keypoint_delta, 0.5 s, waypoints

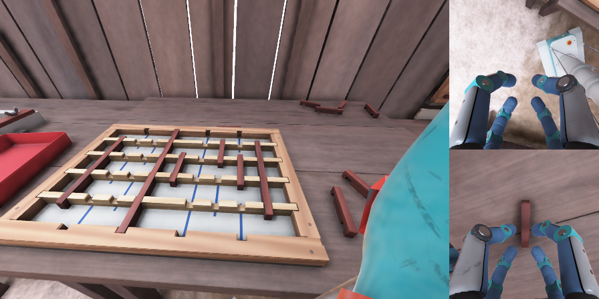R 439 225 247, 0 100 1, -41 -1 91, 32, tips 0 -22 123, 22 0 124, 0 23 124, -22 0 123. L -435 52 -65, 1 100 -1, 39 0 92, 31, tips 0 22 123, 22 0 123, 0 -22 123, -22 0 123. Base. Head -43 38. Camera 278, 0 61 79, 100 0 0

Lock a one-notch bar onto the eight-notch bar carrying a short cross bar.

R498518500498499504502499496t500500500i500500500m500500500r500500500 L500500500501500504498500496t500501499i500500500m500500500r500500500 B500500500
